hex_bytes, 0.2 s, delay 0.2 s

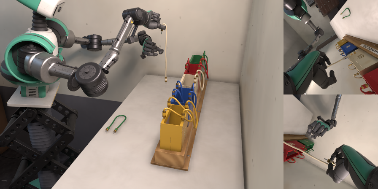R 105 243 1246, 91 31 26, -30 6 95, 0, tips 17 36 105, 19 56 108, 7 45 63, -10 43 56, -22 42 51. L 91 384 1315, 78 11 -62, 62 1 79, 10, tips 18 -29 107, 18 -65 107, 7 -43 74, -10 -40 66, -22 -39 59. Base. Camera 641, 0 42 91, 100 1 0

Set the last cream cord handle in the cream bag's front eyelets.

76E7E07E67CF7937A7FFF80080080080080080080080080080080080080080080080A7958828A57FB810E4F800800800800800800800800800800800800800800800800800800
